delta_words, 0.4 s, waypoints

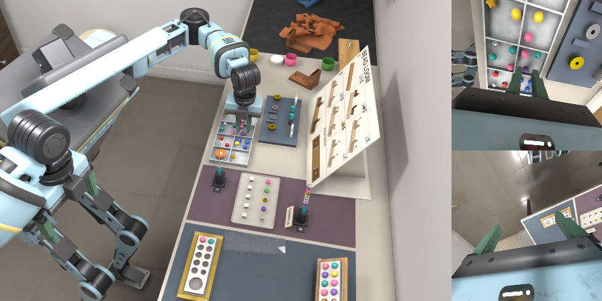R -291 694 478, 0 100 0, 42 0 91, 110. L 62 991 1018, 1 100 0, 98 0 -19, 20. Base. Camera 1031, 0 73 68, 100 0 0

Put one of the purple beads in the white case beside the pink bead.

R right 0 L left 1 down 17 tipaway 0 B500500500
